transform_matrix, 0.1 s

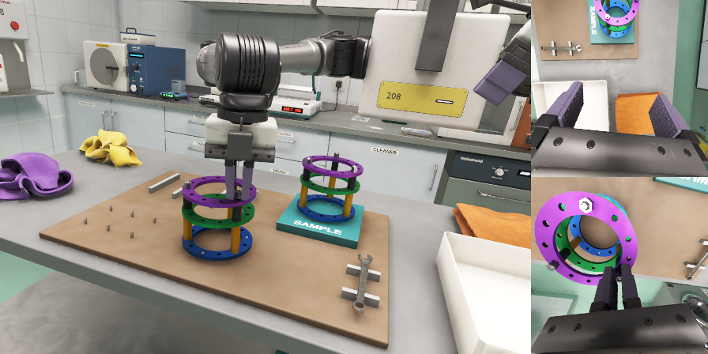R 636 -265 132, 0 0 -100, -36 93 0, 10. L 435 65 295, -7 -45 -89, -98 19 -1, 94. Camera 1055 -87 317, -89 -29 -34, -34 94 8
right matrix: -0.933 -0.359 -0.003 0.636 -0.359 0.933 0.000 -0.265 0.003 0.000 -1.000 0.132; gripper: 0.010
left matrix: -0.173 -0.982 -0.071 0.435 -0.876 0.186 -0.445 0.065 0.450 -0.015 -0.893 0.295; gripper: 0.094

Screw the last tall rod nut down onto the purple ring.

right matrix: -0.933 -0.360 -0.002 0.636 -0.360 0.933 -0.001 -0.265 0.002 0.000 -1.000 0.132; gripper: 0.007
left matrix: -0.173 -0.982 -0.071 0.435 -0.876 0.186 -0.445 0.064 0.451 -0.015 -0.893 0.295
